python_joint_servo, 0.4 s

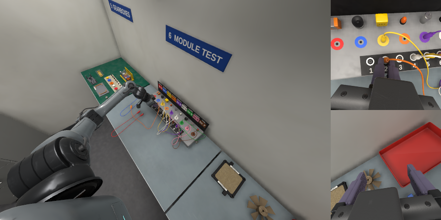R joints -6 -3 20 133 16 -77 -14, 453 -431 223, 68 -30 -67, -41 -91 0, 94. L joints 5 51 9 79 -67 -25 49, 502 538 82, 47 -13 -88, -27 -96 0, 11. Torso joints 478. Base. Head 50 55. Camera 206 56 801, 37 45 -82, 77 -64 0
right.servo_j([-0.111, -0.061, 0.354, 2.318, 0.274, -1.350, -0.243])
right.gripper.move(0.094)
left.servo_j([0.093, 0.886, 0.149, 1.378, -1.178, -0.434, 0.848])
left.gripper.move(0.011)
torso.move(0.478)
base.move(0.000, 0.000, 0.000)
head.move(0.881, 0.956)

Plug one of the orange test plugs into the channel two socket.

left.servo_j([0.089, 0.884, 0.148, 1.373, -1.171, -0.432, 0.840])
left.gripper.move(0.000)
